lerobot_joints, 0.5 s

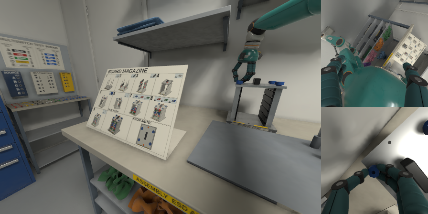R joints 27 109 -35 45 116 -82 164, 281 -806 211, 14 -12 -98, -86 48 -18, 17, tips 0 -21 146, 12 13 146, -12 13 146. L joints -53 30 52 131 -61 87 -59, 94 363 85, 40 -71 -58, 61 -27 75, 126, tips 0 75 145, 12 -74 147, -12 -74 147. Torso joints 478. Base. Head -46 16. Camera 173 -67 229, 67 -69 -28, -72 -70 0
{"right_j1.pos": 27.4, "right_j2.pos": 109.0, "right_j3.pos": -34.8, "right_j4.pos": 44.8, "right_j5.pos": 115.8, "right_j6.pos": -81.6, "right_j7.pos": 164.0, "right_grip.pos": 14, "right_thumb_x.pos": 0.0, "right_thumb_y.pos": -21.3, "right_thumb_z.pos": 145.9, "right_index_x.pos": 11.5, "right_index_y.pos": 13.0, "right_index_z.pos": 145.5, "right_middle_x.pos": -11.5, "right_middle_y.pos": 12.7, "right_middle_z.pos": 145.6, "left_j1.pos": -53.0, "left_j2.pos": 30.3, "left_j3.pos": 52.2, "left_j4.pos": 131.5, "left_j5.pos": -60.6, "left_j6.pos": 86.8, "left_j7.pos": -59.0, "left_grip.pos": 100, "left_thumb_x.pos": 0.0, "left_thumb_y.pos": 75.1, "left_thumb_z.pos": 145.4, "left_index_x.pos": 11.5, "left_index_y.pos": -74.0, "left_index_z.pos": 146.5, "left_middle_x.pos": -11.5, "left_middle_y.pos": -74.1, "left_middle_z.pos": 146.5, "t1.pos": 478.2, "forward.pos": 0.0, "left.pos": 0.0, "turn_left.pos": 0.0, "pan.pos": -45.9, "tilt.pos": 16.1}

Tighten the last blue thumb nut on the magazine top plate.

{"right_j1.pos": 27.2, "right_j2.pos": 108.6, "right_j3.pos": -33.4, "right_j4.pos": 44.1, "right_j5.pos": 115.2, "right_j6.pos": -82.0, "right_j7.pos": 136.7, "right_grip.pos": 22, "right_thumb_x.pos": 0.0, "right_thumb_y.pos": -25.5, "right_thumb_z.pos": 146.1, "right_index_x.pos": 11.5, "right_index_y.pos": 19.9, "right_index_z.pos": 146.2, "right_middle_x.pos": -11.5, "right_middle_y.pos": 20.0, "right_middle_z.pos": 146.1, "left_j1.pos": -53.0, "left_j2.pos": 30.2, "left_j3.pos": 52.2, "left_j4.pos": 131.5, "left_j5.pos": -60.6, "left_j6.pos": 86.8, "left_j7.pos": -59.1, "left_grip.pos": 100, "left_thumb_x.pos": 0.0, "left_thumb_y.pos": 75.1, "left_thumb_z.pos": 145.4, "left_index_x.pos": 11.5, "left_index_y.pos": -74.0, "left_index_z.pos": 146.5, "left_middle_x.pos": -11.5, "left_middle_y.pos": -74.0, "left_middle_z.pos": 146.5, "t1.pos": 478.2, "forward.pos": -0.2, "left.pos": 0.1, "turn_left.pos": 0.0, "pan.pos": -45.9, "tilt.pos": 16.1}
